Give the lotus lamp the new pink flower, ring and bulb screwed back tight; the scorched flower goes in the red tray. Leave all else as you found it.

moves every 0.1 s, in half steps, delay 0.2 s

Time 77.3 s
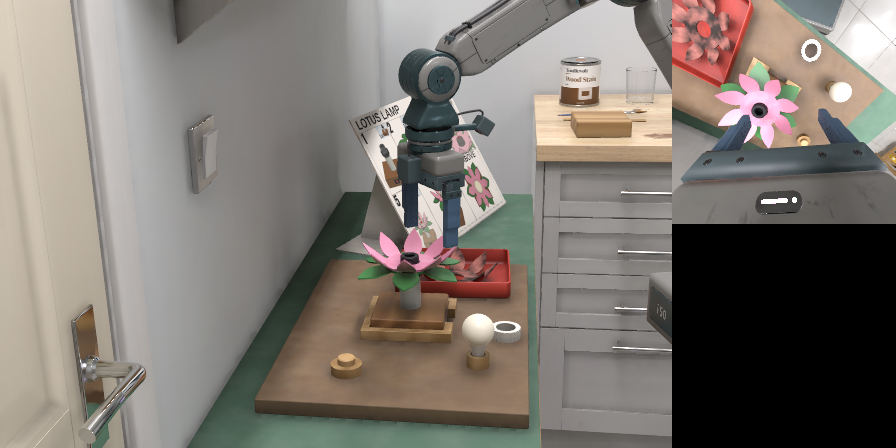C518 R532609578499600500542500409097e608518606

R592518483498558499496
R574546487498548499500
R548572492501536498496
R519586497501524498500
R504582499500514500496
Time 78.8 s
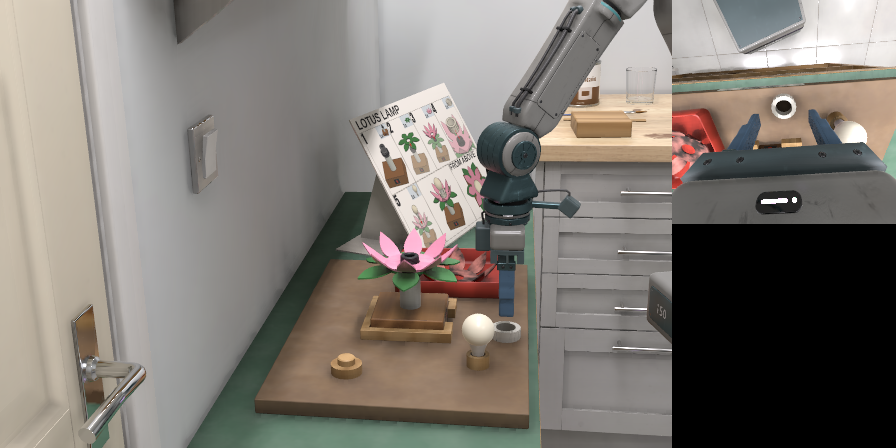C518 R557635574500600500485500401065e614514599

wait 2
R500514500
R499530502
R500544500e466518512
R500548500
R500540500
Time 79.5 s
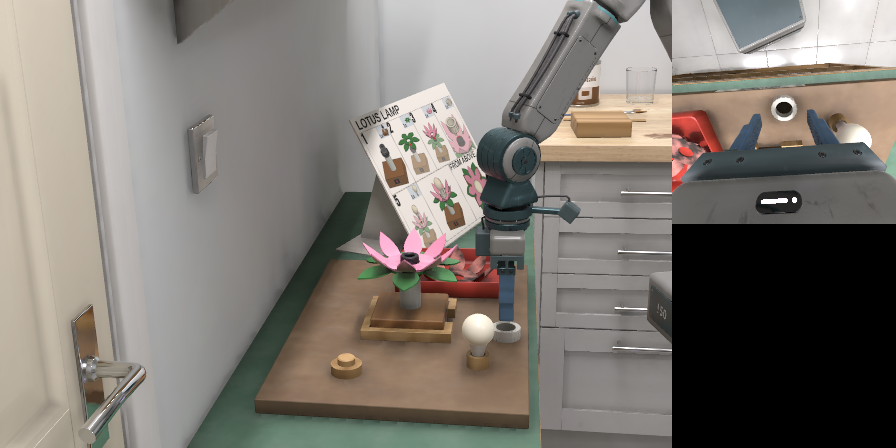C518 R557639574500600500485500401065e610516600

R500526500
hold
R500504500
hold
R500500500500500500493
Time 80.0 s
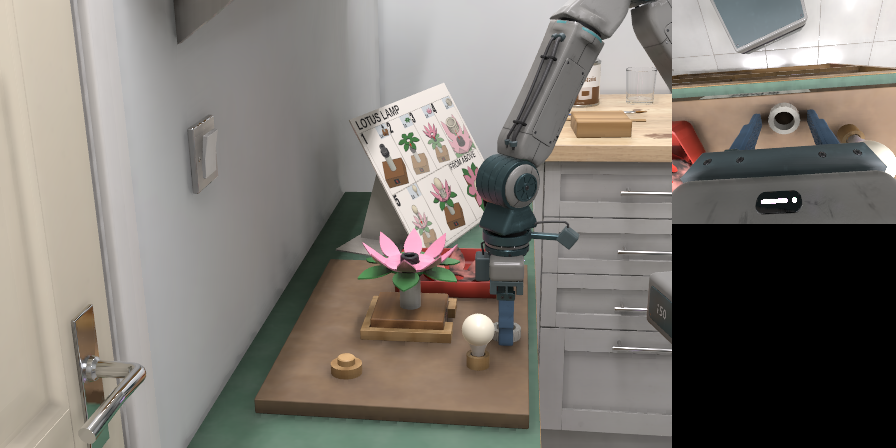C518 R557646574500600500485500401065e605519600

hold
R500500500500500500493
R500500500
R500500500500500500493
hold
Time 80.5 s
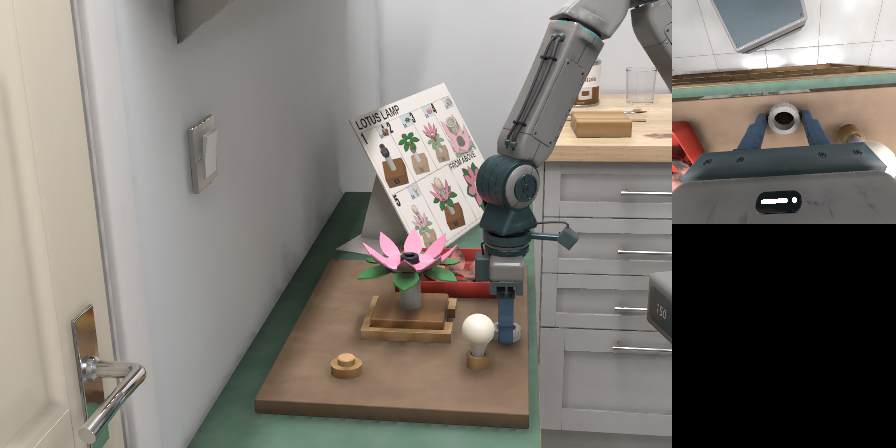C518 R557647574500600500485500401052e605519600

R500500500500500500493
hold
R500500500500500500493
hold
R500500500500500500493
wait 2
R500486500
R500470500
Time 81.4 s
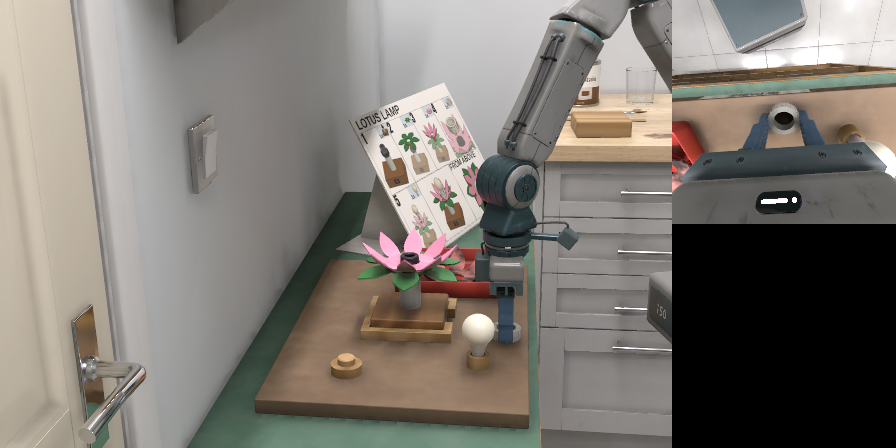C518 R557647574500600500485500401042e605519600

R500456500500498500500
R500448500500492500500
R500444500500476500500
R500442500500454500500
R500442500500428500500
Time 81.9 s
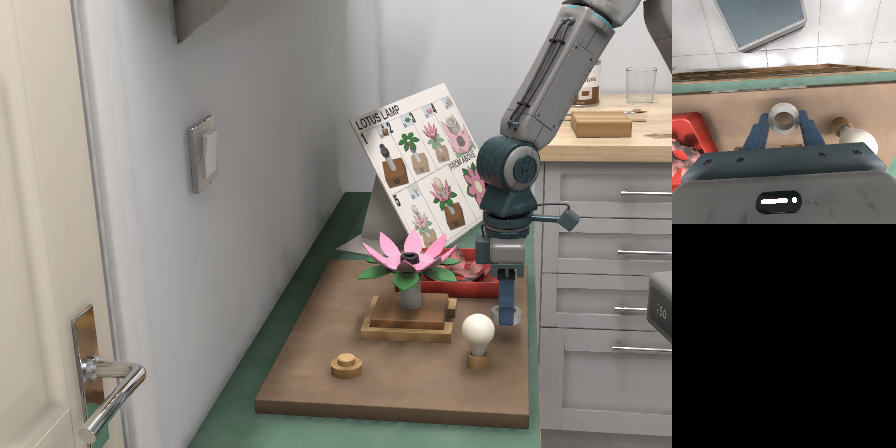C518 R557637574499600500490500401042e614514600

R499442502498410499500
R499442502498400499500e533490517
R498442499500396500500e531492517
R496444501502396501500
R491446504500396500500
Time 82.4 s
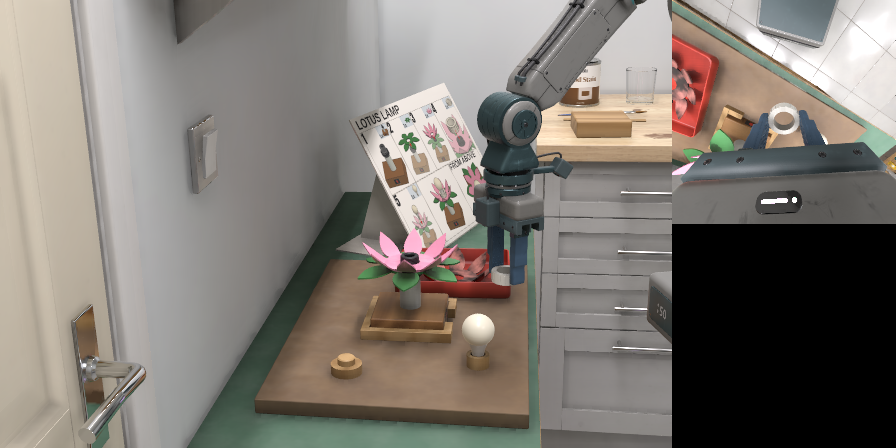C518 R557621574499600499560500420042e624510603

R479450509500396500500
R469458514500396500500e487512542
R458470518500396500500e468524558
R453480520500396500500e456534565
R449490521500396500500
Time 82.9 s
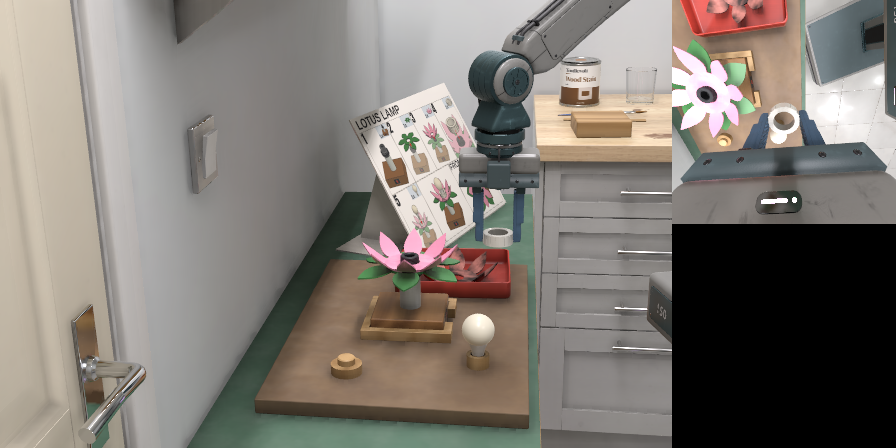C518 R552608576499600500600501503042e623512612

R446494523500396500500
R446496523500396500500
R447496521499396502500
R447496521499396502500
R446496523501396502500
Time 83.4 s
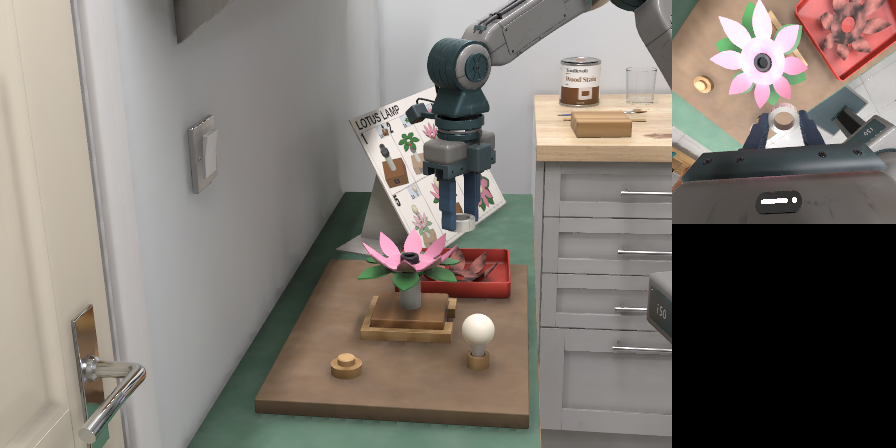C518 R539605582500600499563500578042e612522625

R447496521500402500500
R451496520500412500500e455556527
R463498515500436500500e466542520
R477498510500460500500e481524509
R489498503502482501500e491510502
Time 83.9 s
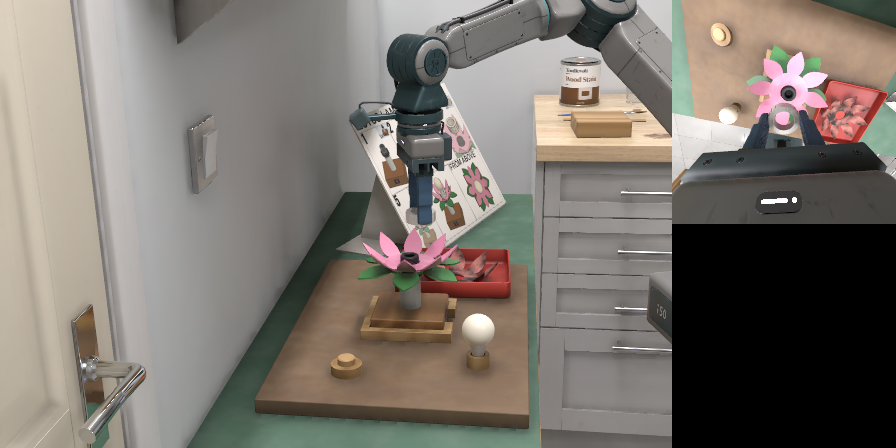C518 R524604588500600499471501596042e598539636

R498500501502494501500
hold
hold
R500500500
hold
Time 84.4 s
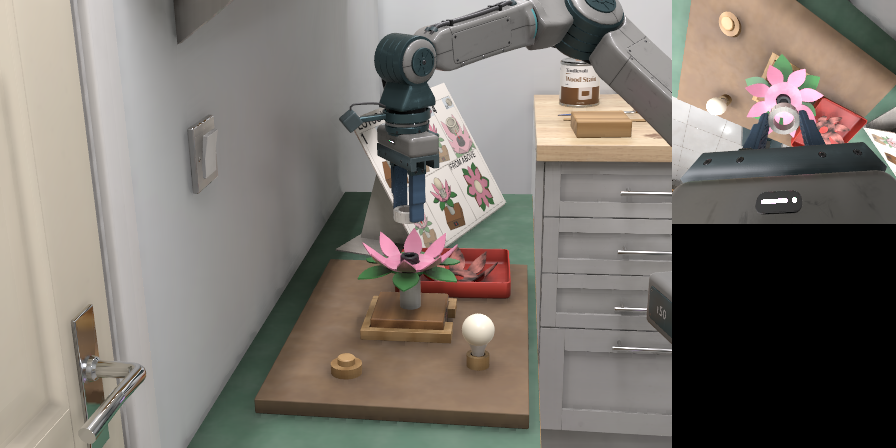C518 R522604589500600500460500591042e597540637

hold
R500510500
R500524500
R500542500
R500552500498498501500
R500548500
R502538501500498500500
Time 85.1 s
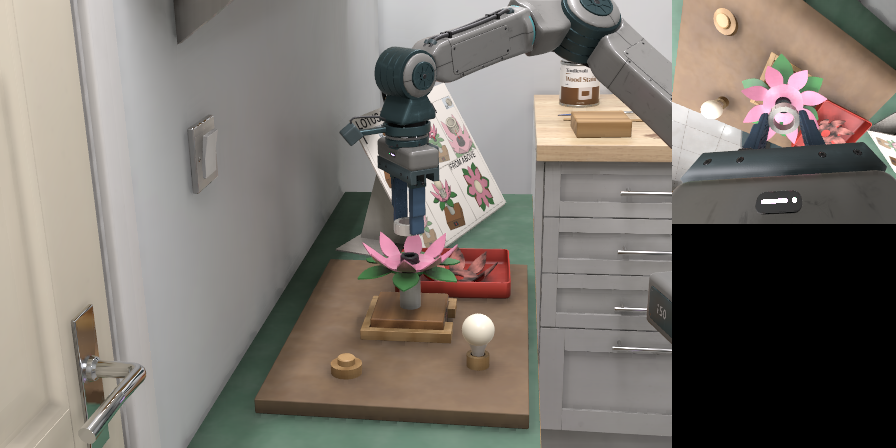C518 R522612589500600500459500591042e595543638

R501526498
R501518498
R500512500
R500510500
R500506500
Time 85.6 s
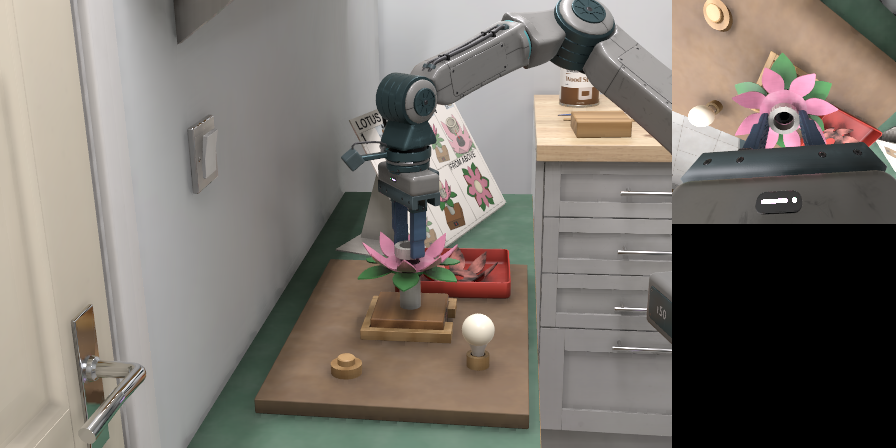C518 R522619589500600500458500591042e594545639

hold
hold
R500502500500530500500
R500502500500566500500
R500502500500592500500e508474479
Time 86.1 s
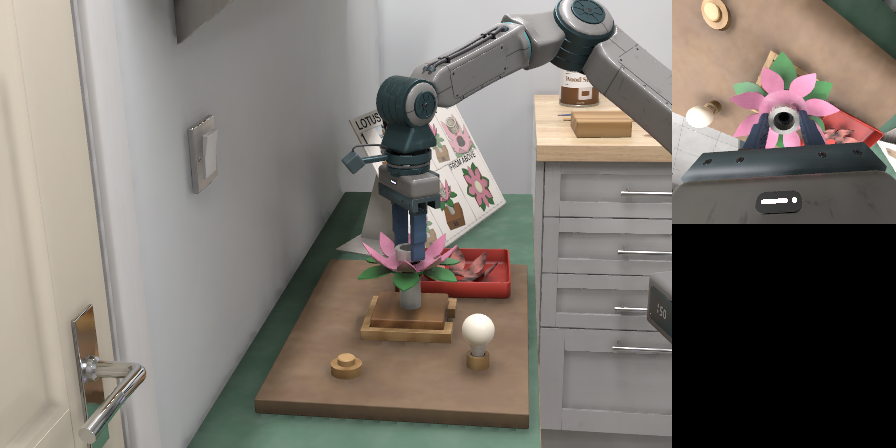C518 R522619589500600499466500594042e594544639

R500502500500604500500
R500502500500610500500
R500502500500612500500
R500502500500612500500e507472467
R500502500500612500500
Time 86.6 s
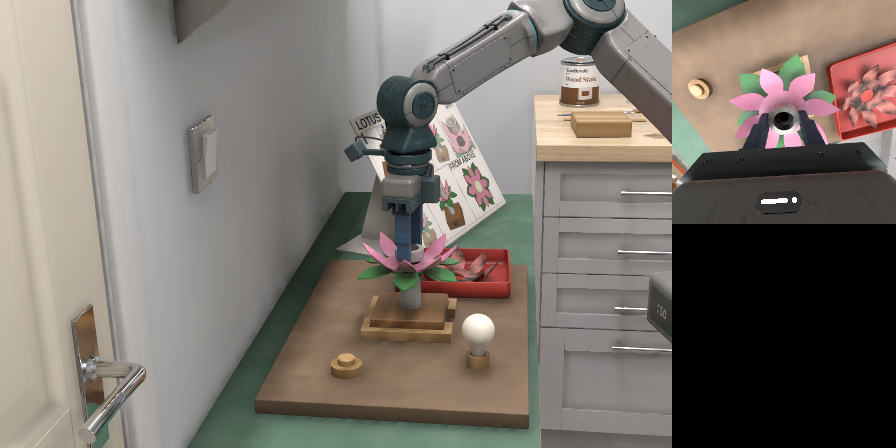C518 R522619589499600499555501583042e597536631

R500502500500612500500
R500504500500614500500
R500504500501612498500
R500502500501612498500e503482466
R500502500500612500500
